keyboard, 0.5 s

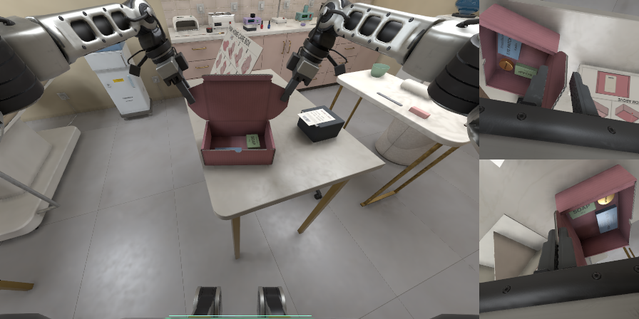R 143 263 498, -35 93 5, -19 -1 -98, 2. L -157 264 501, 35 94 7, -23 1 97, 32. Base. Head 0 49. Camera 434, 0 75 66, 100 0 0

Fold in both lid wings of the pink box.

R> a1 s4 i1 e6 x2 L> d3 s16 q7 x32
